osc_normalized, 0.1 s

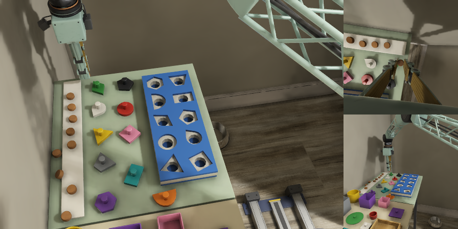R 779 -727 845, 0 0 -100, 0 -100 0, 23. Camera 639 133 1644, -11 -61 -79, -98 19 0

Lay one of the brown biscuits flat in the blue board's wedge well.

[-0.137, 0.032, 0.024, 0.000, 0.000, 0.000, 0.75]
